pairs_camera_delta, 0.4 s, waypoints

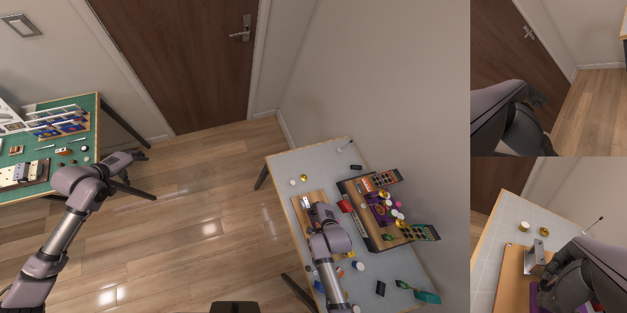R 361 259 823, 0 36 93, 26 -90 35, 17, tips 15 29 124, 22 60 126, 5 60 125, -12 43 56, -28 40 51. L -392 55 705, 0 36 93, -38 86 -34, 96, tips 15 12 123, 26 -105 124, 5 -106 125, -16 -106 122, -40 -102 103. Base. Head 0 69. Camera 1707, 0 -36 -93

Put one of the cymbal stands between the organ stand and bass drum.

R: position x=+0 y=+2 z=+3 grip=-17 thumb thumb_x=+2 thumb_y=+14 thumb_z=-4 index index_x=-1 index_y=-8 index_z=-2 middle middle_x=+0 middle_y=-5 middle_z=-2 ring ring_x=+0 ring_y=+0 ring_z=+0 little little_x=+0 little_y=+0 little_z=+0 | L: position x=+0 y=+0 z=+0 thumb thumb_x=+0 thumb_y=+0 thumb_z=+0 index index_x=+0 index_y=+0 index_z=+0 middle middle_x=+0 middle_y=+0 middle_z=+0
